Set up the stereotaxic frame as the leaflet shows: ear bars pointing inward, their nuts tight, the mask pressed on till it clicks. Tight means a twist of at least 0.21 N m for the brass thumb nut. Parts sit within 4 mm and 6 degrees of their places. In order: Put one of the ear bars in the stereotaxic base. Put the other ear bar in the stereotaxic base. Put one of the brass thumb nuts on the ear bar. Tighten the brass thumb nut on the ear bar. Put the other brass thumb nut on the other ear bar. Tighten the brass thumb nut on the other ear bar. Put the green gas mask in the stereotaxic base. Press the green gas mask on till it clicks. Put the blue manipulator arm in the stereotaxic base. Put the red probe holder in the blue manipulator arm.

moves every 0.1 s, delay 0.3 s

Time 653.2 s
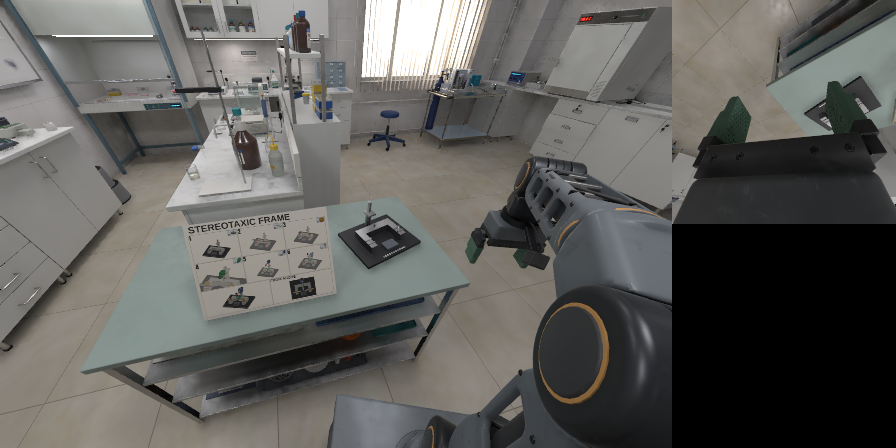C539 R589595340499600500401499512094e550540265

hold
R500498500
R500493500e500493500
R500487500e500486500
R500482500e500481500
R500477500e500480500
R500474500e500480500
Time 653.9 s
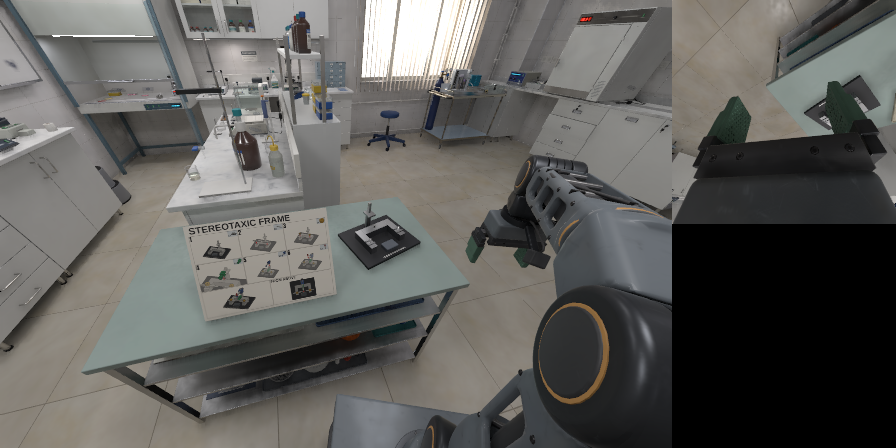C539 R589595340499600500401499512094e550541265

R500477500e500480500
R500480500e500480500
R500481500e500480500
R500482500e500480500
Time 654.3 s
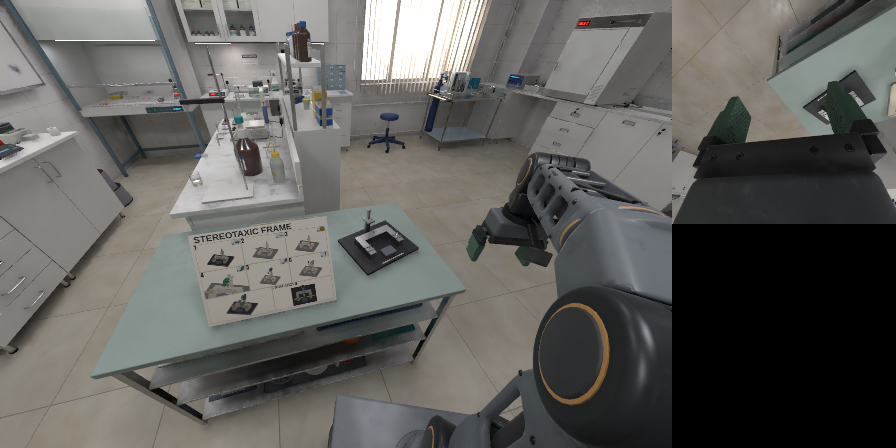C539 R589593340499600500401499512094e550541265

R500481500e500480500
R500480500e500480500
R500479500e500480500
R500481500e500480500
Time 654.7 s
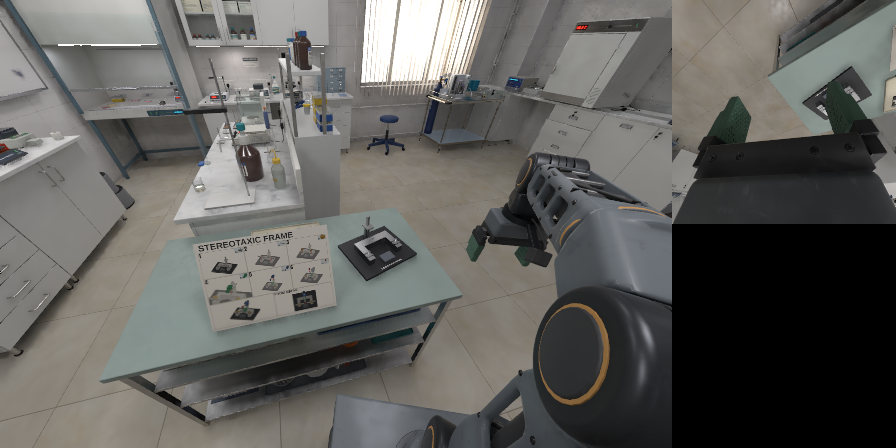C539 R588594340499600500401499512094e549541265

R500480500e500480500
R500480500e500480500
R500481500e500480500
R500484500e500480500
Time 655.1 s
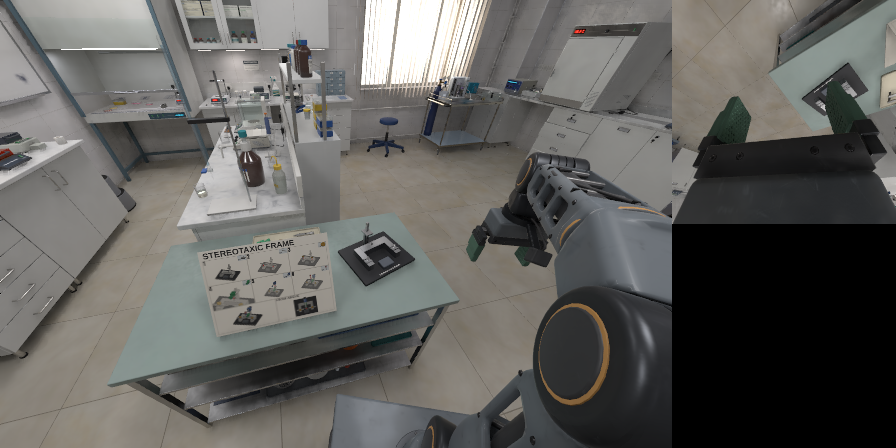C539 R588594340499600500401499512094e549541265

R500489500e500483501
hold
hold
hold
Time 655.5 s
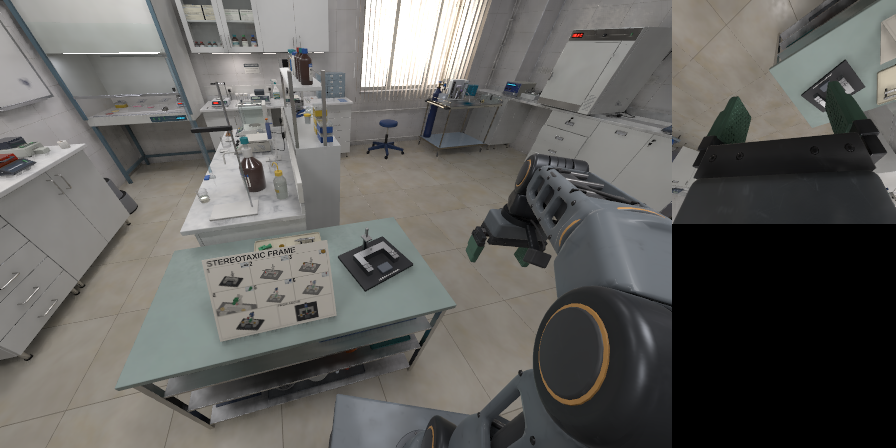C539 R588595340499600500401499512094e549541265

hold
hold
hold
B500500503
B500500509
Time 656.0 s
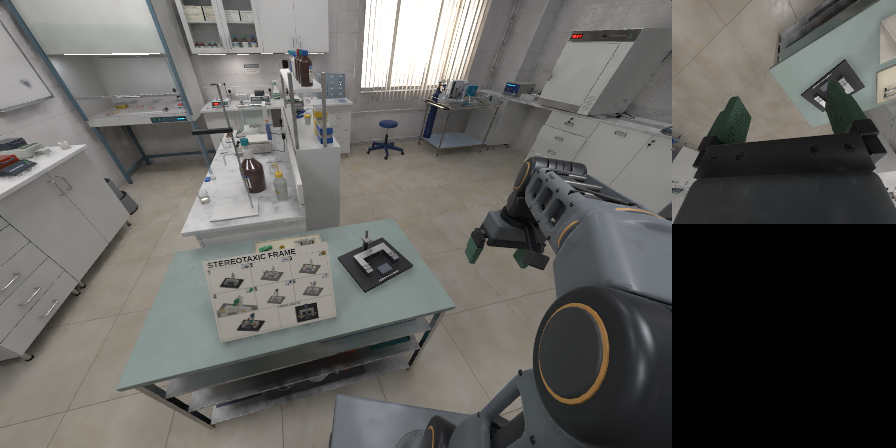C539 R588595340499600500401499512094e550540265

B500500517
B500500524
B500500530
B500500535
B500500541
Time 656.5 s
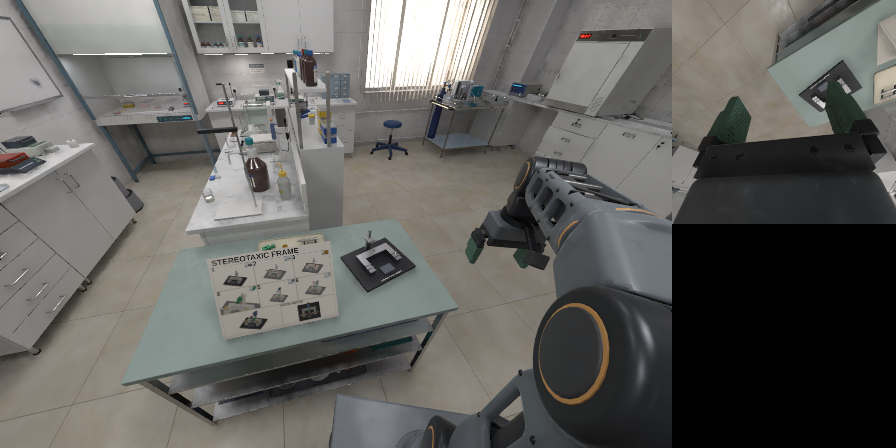C539 R588595340499600500401499512094e549540265

B500500547
B500500552
R499500501 B500500557
B500500561
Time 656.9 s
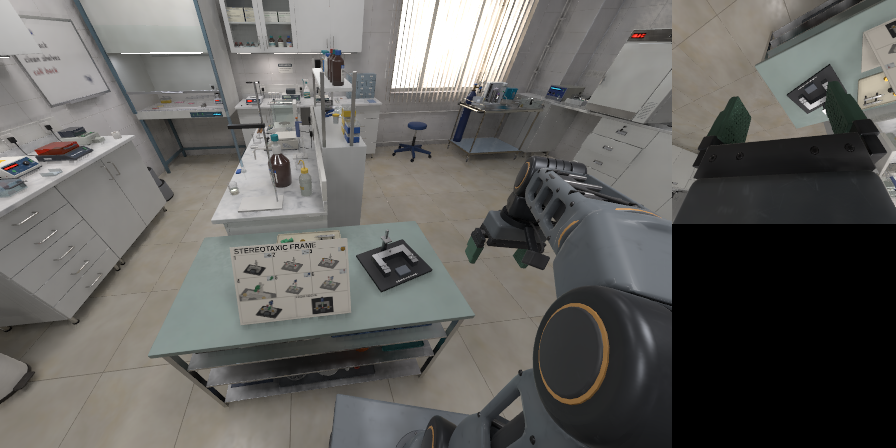C539 R588595340499600500401499512094e549540265

B500500566
B500500569
B500500573
B500500576
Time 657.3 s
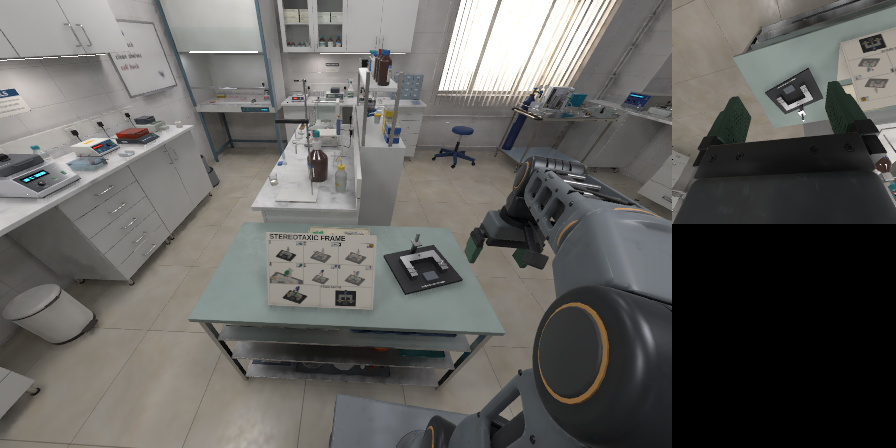C539 R588596341499600500401499512094e550540265

B500500579
B500500580
B500500582
B500500583
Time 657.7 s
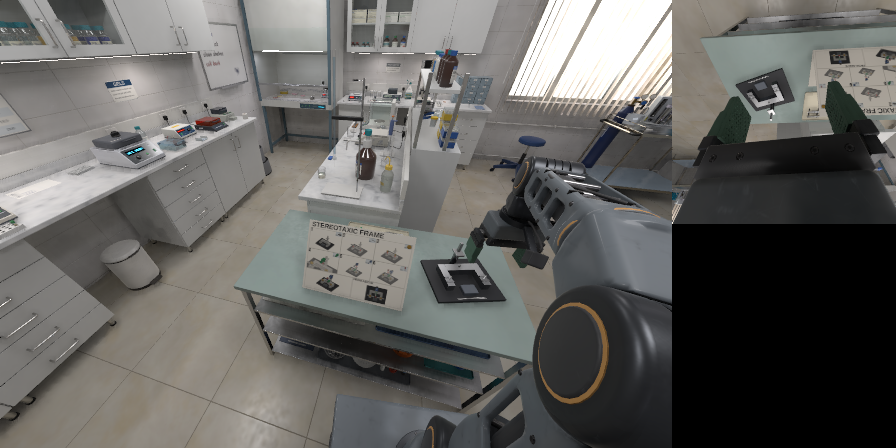C539 R588595341499600500401499512094e550540265

B500500583
B500500583
B500500583
B500500582
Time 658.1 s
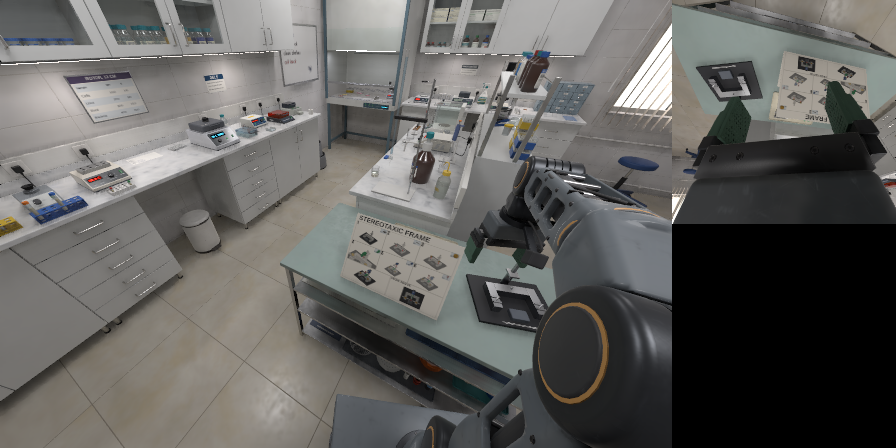C539 R588595341499600500401499512094e550540265

B500500580
B500500577
B500500574
B500500571
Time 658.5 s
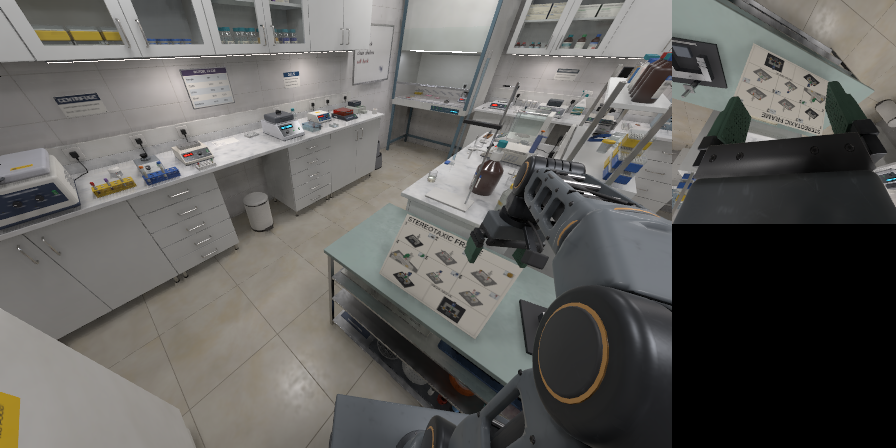C539 R588595341499600500401499512094e550540265

B500500568
B500500563
B500500558
B500500553
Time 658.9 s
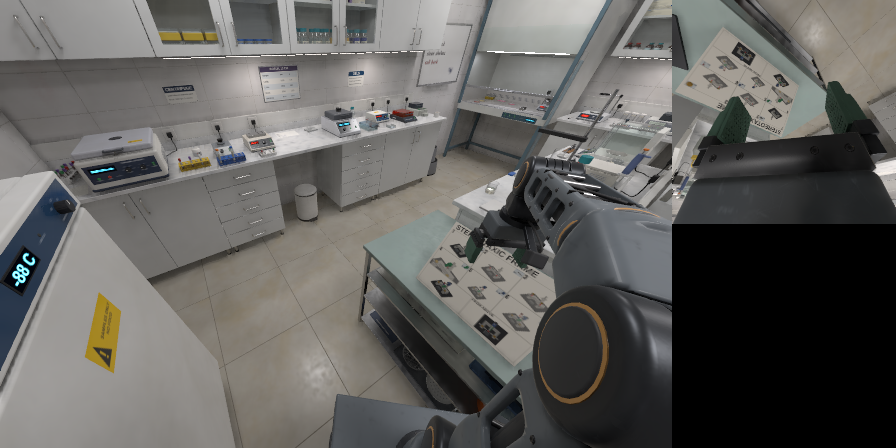C539 R588595341499600500401499512094e550540265

B500500549
B500500543
B500500537
R501500500 B500500530
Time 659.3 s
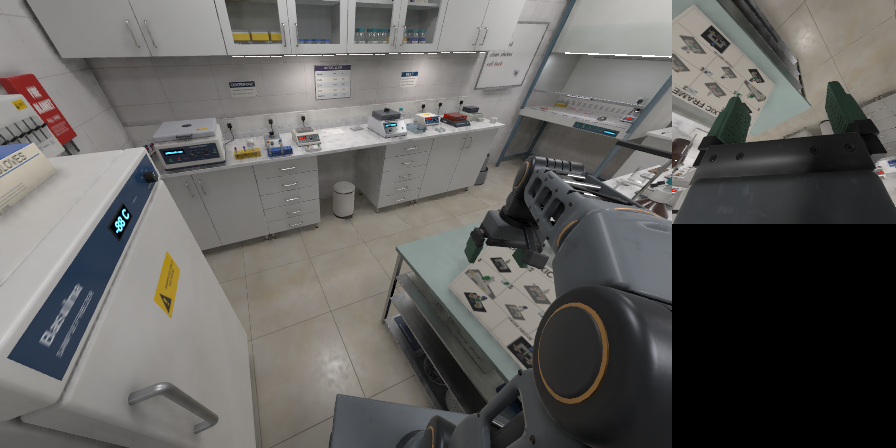C539 R588595341499600500401499512094e550540265

B500500524
B500500518
R501500499 B500500512
hold
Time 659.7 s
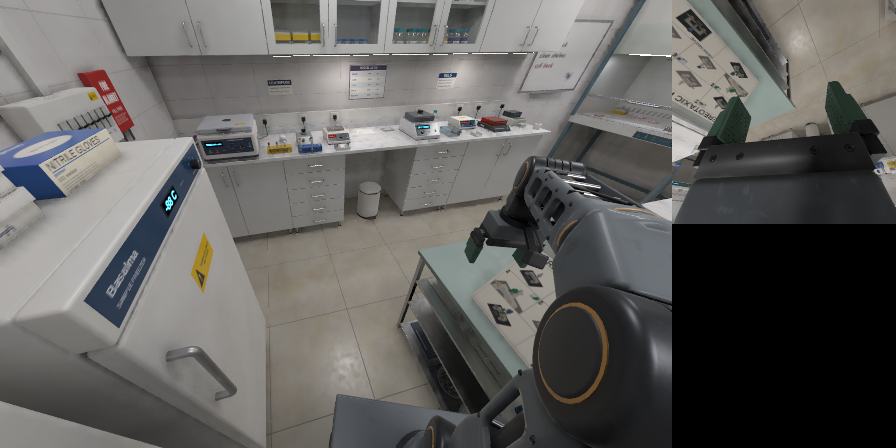C539 R588595341499600500401499512094e550540265

B501500498
B504500490
B507500481
R500500501 B509500472
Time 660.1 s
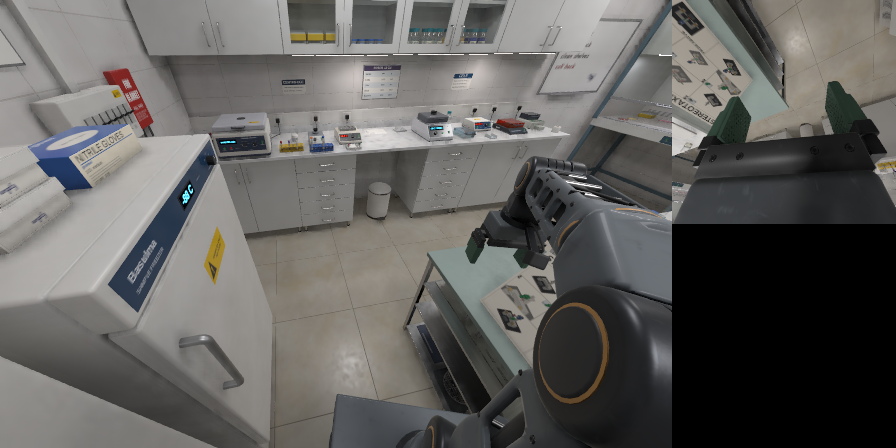C539 R589595340499600500401499512094e550540265

B512500465
R501500500 B515499458
B518499452
R501500500 B520499447
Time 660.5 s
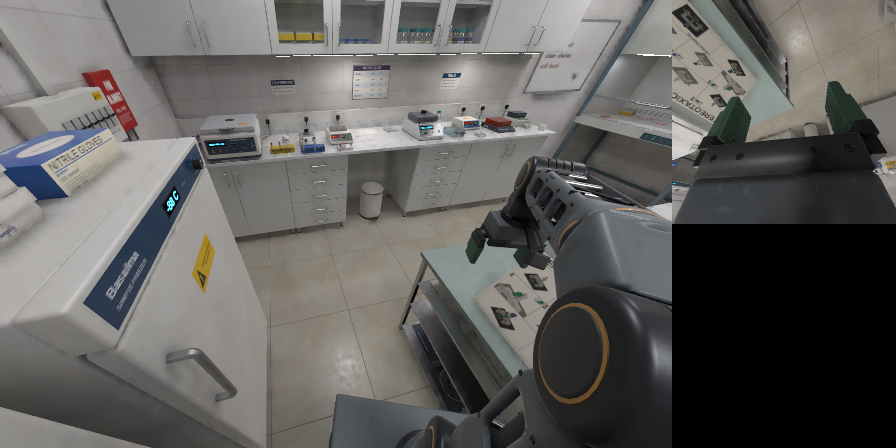C539 R589595340499600500401499512094e550540265

B522499441
B524498435
B526498430
B527498428
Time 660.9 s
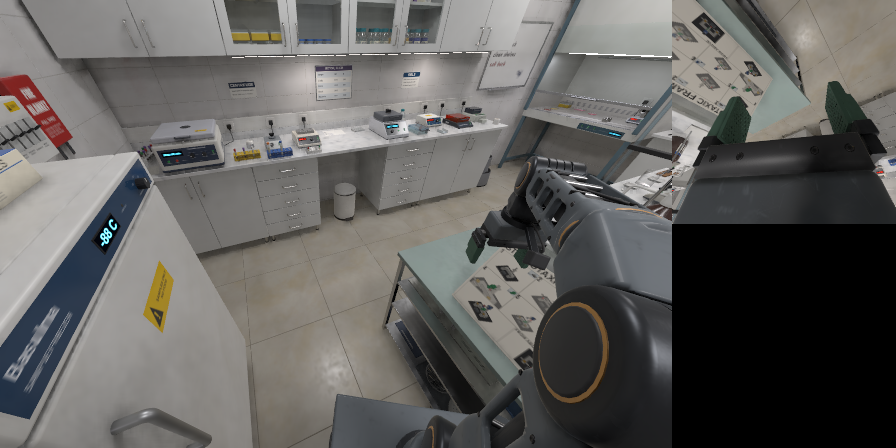C539 R589595340499600500401499512094e550540265

B528498426
R501500500 B529498423
B530498420
B530498419
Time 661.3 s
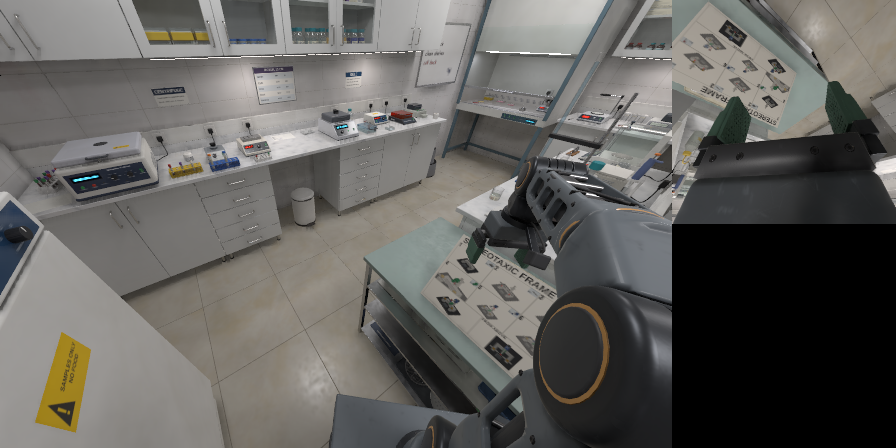C539 R589595340499600500401499512094e550540265

B530498419
B530498420
B529498422
B528498424
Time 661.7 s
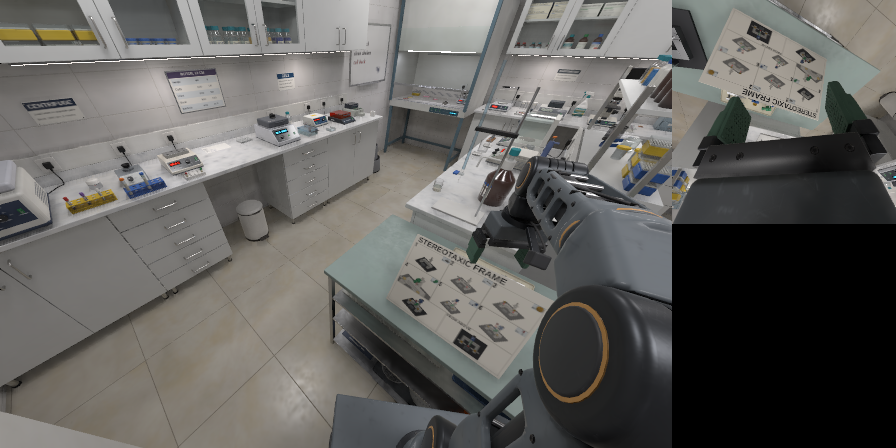C539 R589595340499600500401499512094e550540265

B527498428
B526498432
B524498437
B522498442
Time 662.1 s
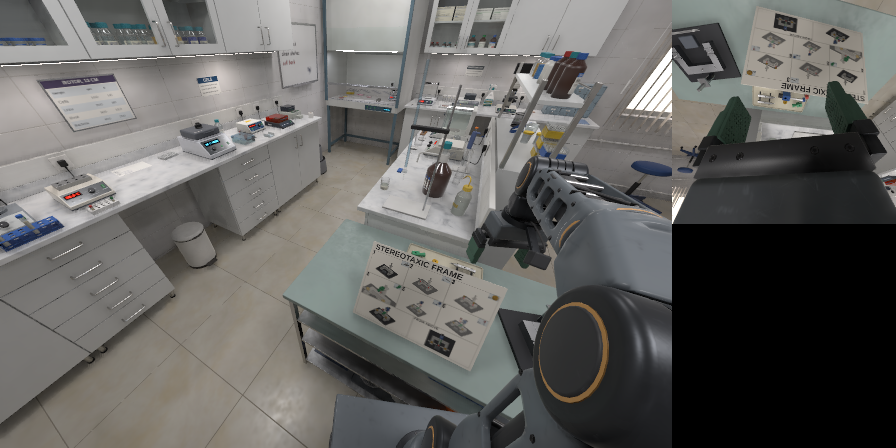C539 R589595340499600500401499512094e550540265

B519498448
R499500500 B517499455
B515499462
B512499468
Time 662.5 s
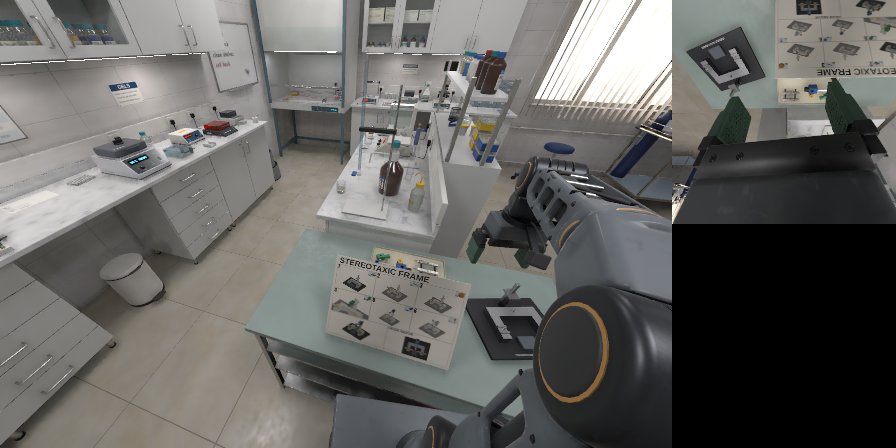C539 R589595340499600500401499512094e550540265

B509499475
B506499484
R499500500 B503499491
hold
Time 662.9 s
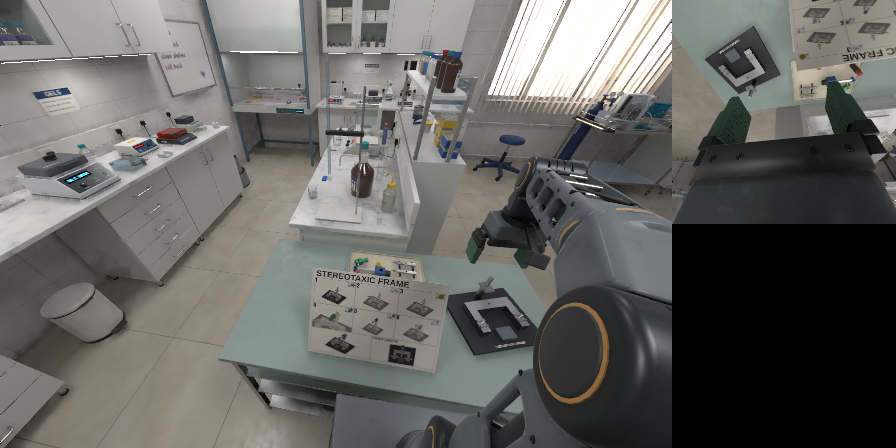C539 R589595340499600500401499512094e550540265

hold
hold
hold
R498507507500496500497 B500500500
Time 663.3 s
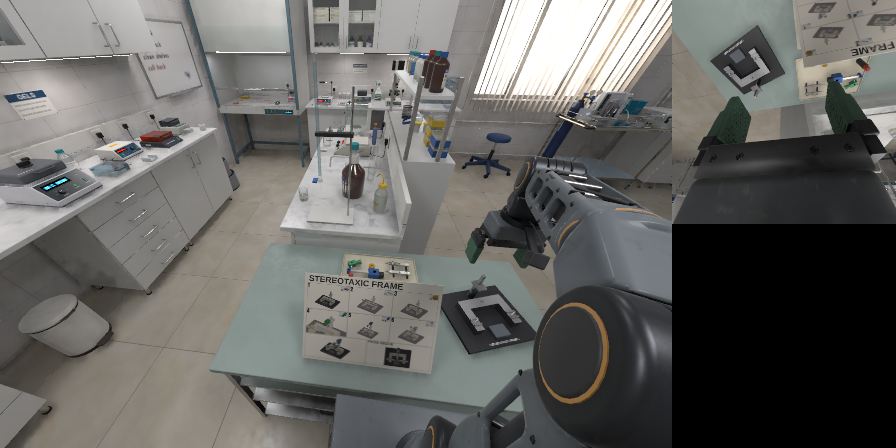C539 R589595340499600500401499512094e550540265

R496515514500491500492
R494525523501487500500
R492534530501483500484
R490541535501479499500
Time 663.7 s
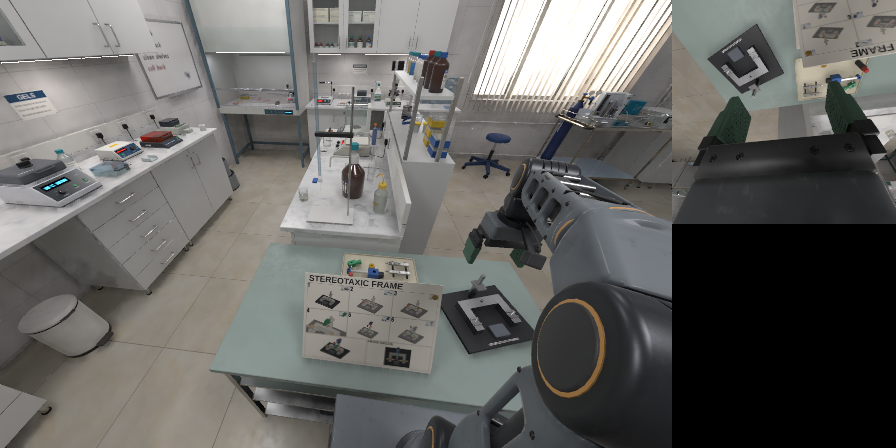C539 R588598343499600500400499508094e550540266

R490546538502478499486
R489547538502477500500
R489547538502477499493
R489548539502477499500
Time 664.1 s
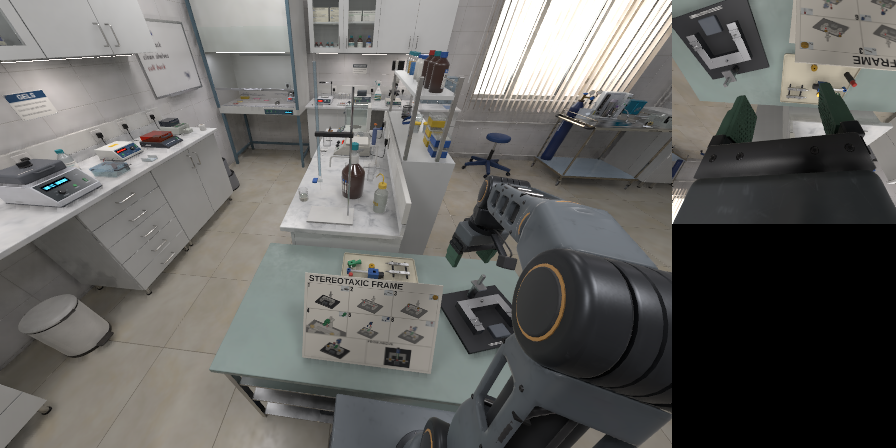C539 R584614356500600501402500480074e553542277

R489548539502477499493
R490548538502478499500
R490548538502478499493
R489548538502478499500
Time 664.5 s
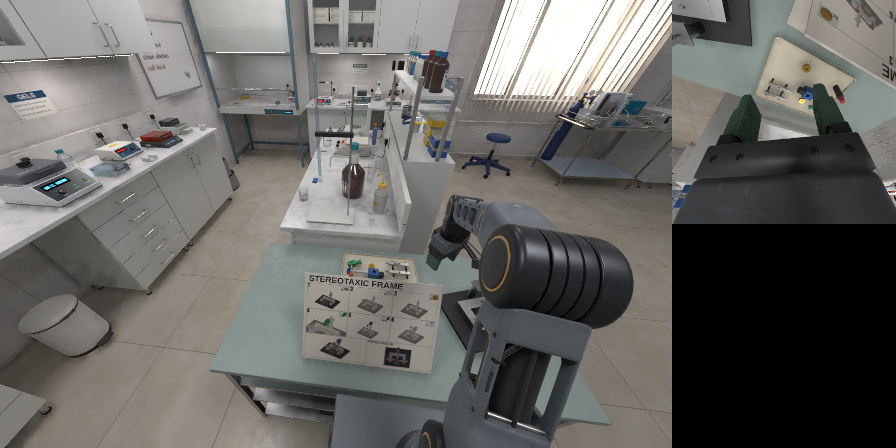C539 R579635373500600503415501447061e557549294

R489548538502478498494
R490548538502478498500
R490548537502478498493
R490548537502478498500
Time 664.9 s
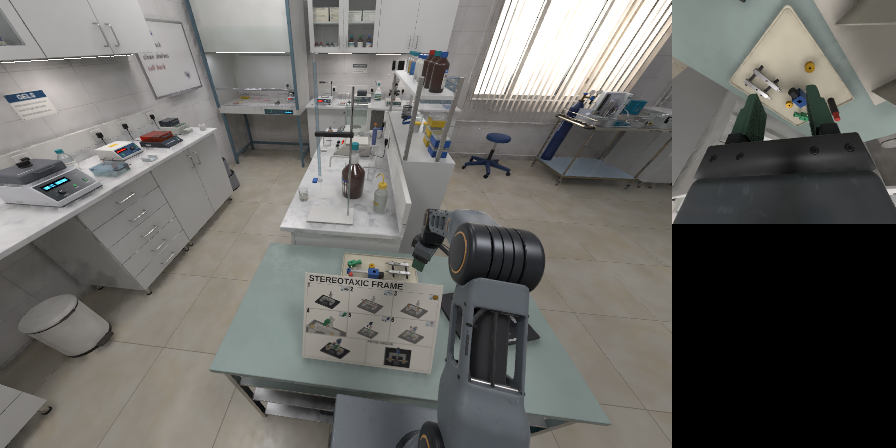C539 R574656389500600505437504422047e558563312

R490548536502479498496
R491543531502482499500
R493536526502485499500
R495527518501489499500
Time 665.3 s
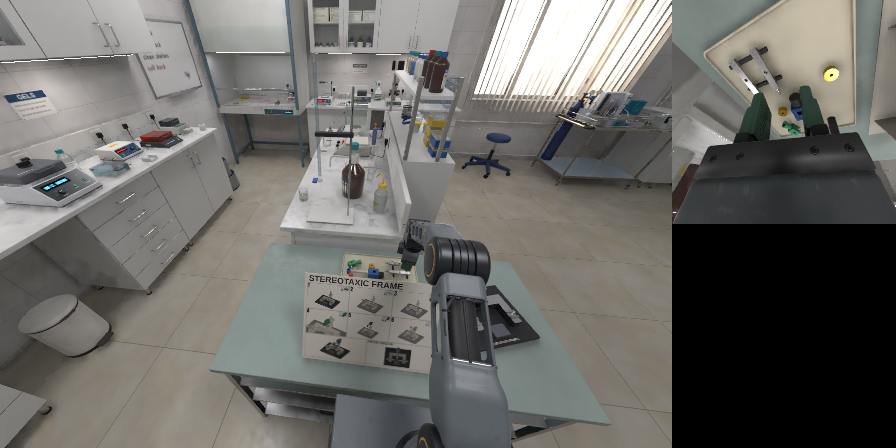C539 R569678406501600507467507406034e558583327

R497519511501493499500
R499509505
R500502502
hold
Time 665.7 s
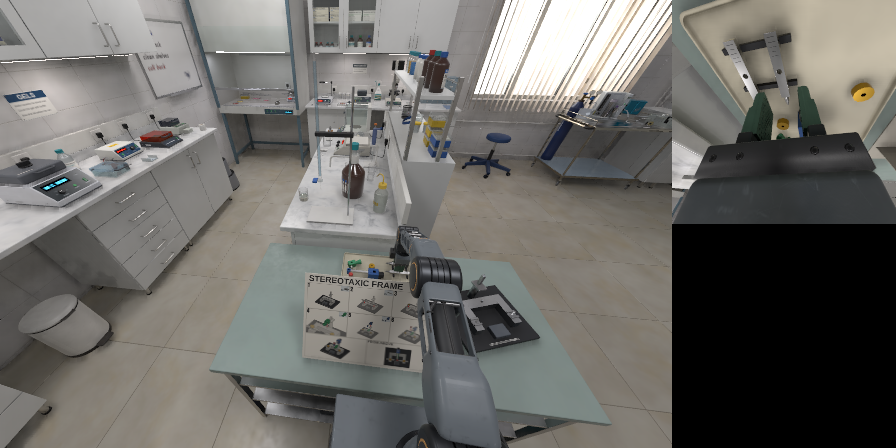C539 R566693415501600508487508401034e556605334

hold
R497506501
R493512502
R490517502501500500500
R489519502
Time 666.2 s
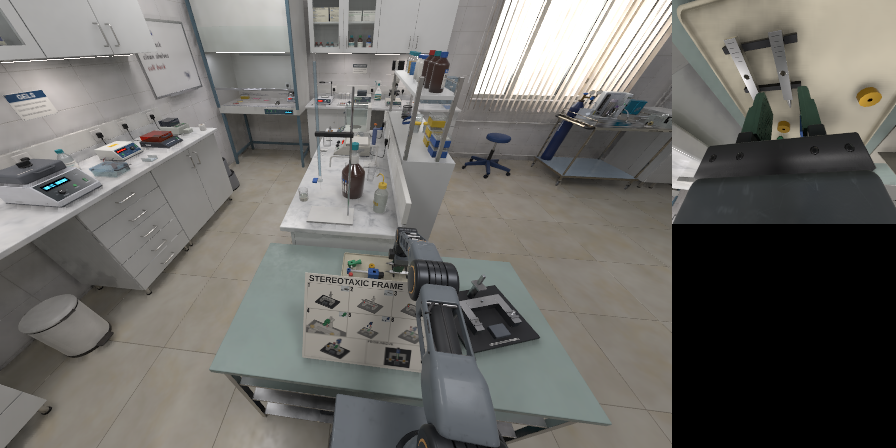C539 R566694416501600509488509401034e556609335

R493516501
R498512501500501500500
R500506500
R500502500
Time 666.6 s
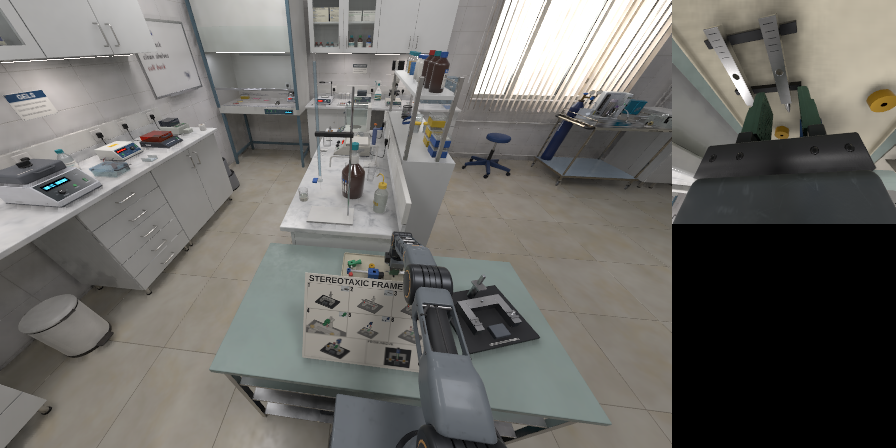C539 R562701417501600510488510401034e554614336

hold
R500500500500500500466
hold
hold
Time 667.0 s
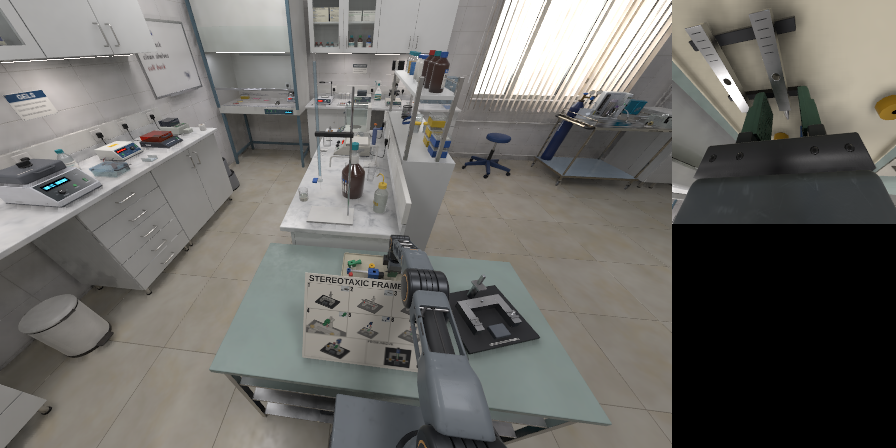C539 R562704417501600510487510401034e554618336

hold
hold
hold
hold
hold
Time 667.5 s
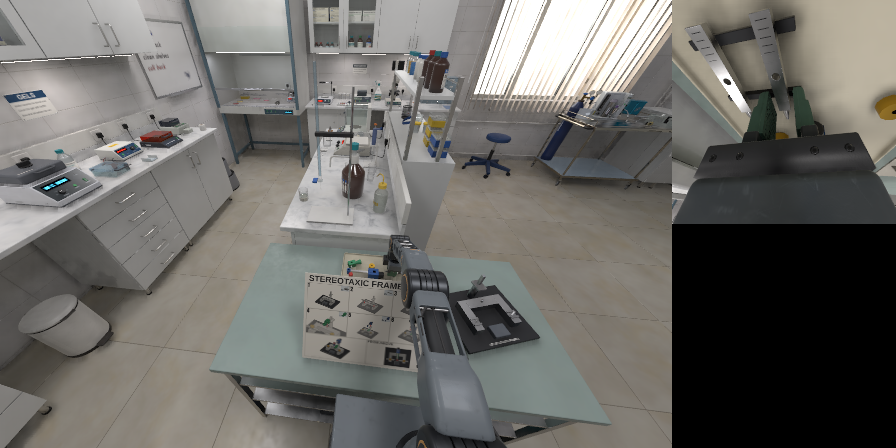C539 R562704417501600510487510401020e554618336

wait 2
R502491497
R505482492500499500500
R515476480500497500500
R525476466499496500500
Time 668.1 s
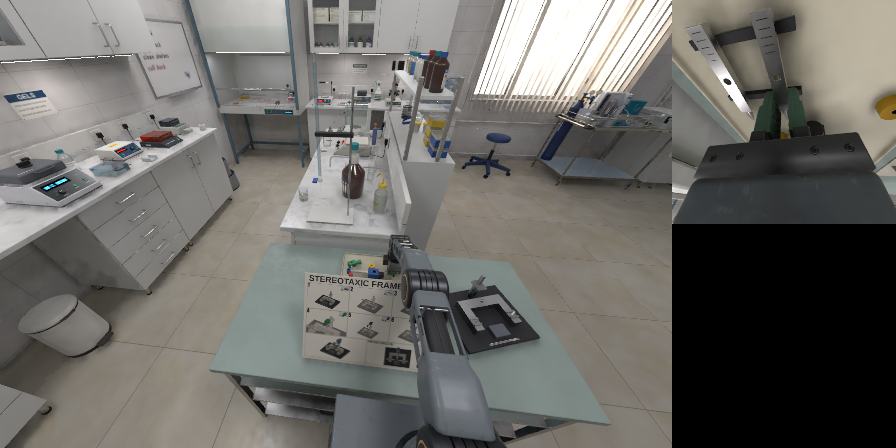C539 R562704417501600510487510401013e554618336

R532476458498496500500
R537479456497496499500
R540481457498495499500
R543483458498494500500
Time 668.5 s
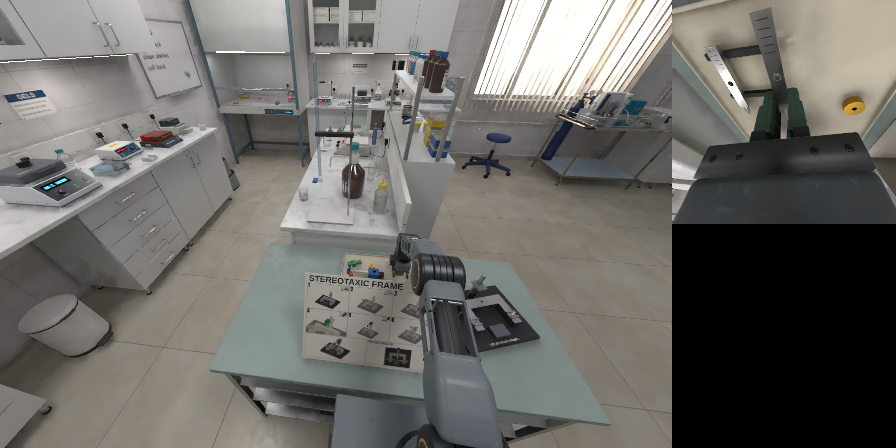C539 R568695408501600510491510401013e557599333

R546484460497495500500
R549486462497495500500
R551487465498495500500
R553488468498495499500
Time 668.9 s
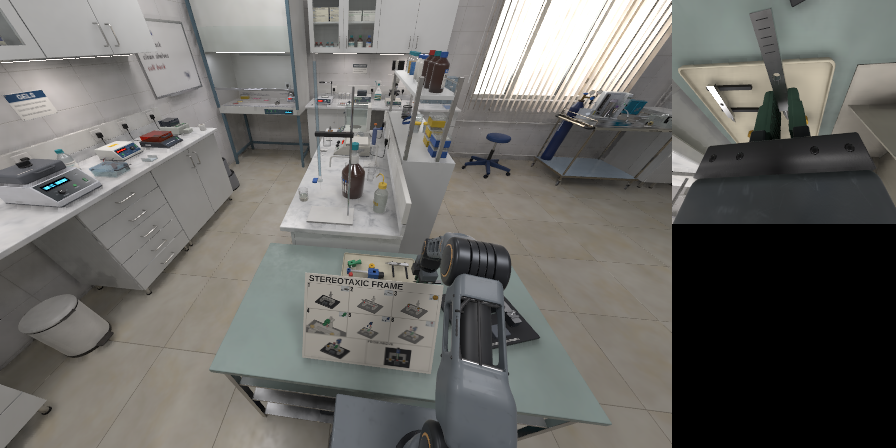C539 R586686389501600507498507400013e567581324

R555490472498494499500
R557492476498494500500
R559494479497495500500
R559497481498495499500
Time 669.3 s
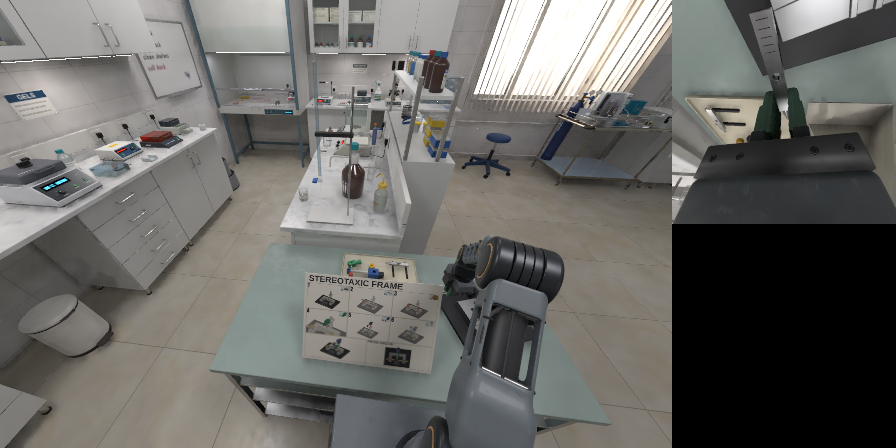C539 R608680374500600505506505400013e577574315

R554502485498495499500
R548507489498496500500
R537512494499497500500
R525515496
